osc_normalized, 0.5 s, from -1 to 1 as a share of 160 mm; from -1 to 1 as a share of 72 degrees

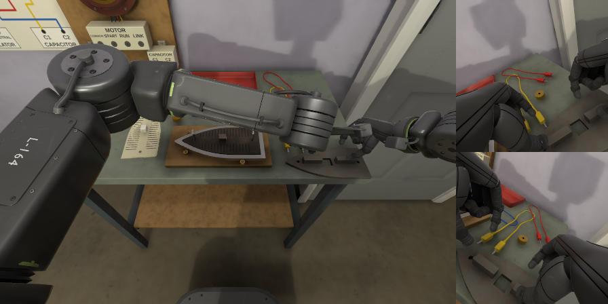R 444 -283 60, 4 28 -96, 99 9 6, 17, tips 13 18 104, 13 60 105, 5 36 62, -8 34 55, -18 33 50. L 446 -191 79, 2 -33 -94, -100 4 -4, 19, tips 13 -18 104, 13 -61 105, 5 -37 62, -8 -34 56, -18 -33 50. Base. Head 0 52. Camera 128 -3 453, 61 0 -79, 0 -100 0

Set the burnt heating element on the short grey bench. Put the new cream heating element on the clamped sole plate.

[0.082, 0.473, 0.081, -0.169, -0.171, 0.265, 0.57, 0.000, 0.000, 0.000, 0.000, 0.000, 0.000, 0.000, 0.000, 0.000, 0.000, 0.000, 0.000, 0.000, 0.000, 0.000, 0.172, 0.695, 0.042, 0.147, -0.134, -0.273, 0.54, 0.000, 0.000, 0.000, 0.000, 0.000, 0.000, 0.000, 0.000, 0.000, 0.000, 0.000, 0.000, 0.000, 0.000, 0.000, 0.000, 0.000, 0.000, 0.000, 0.000]
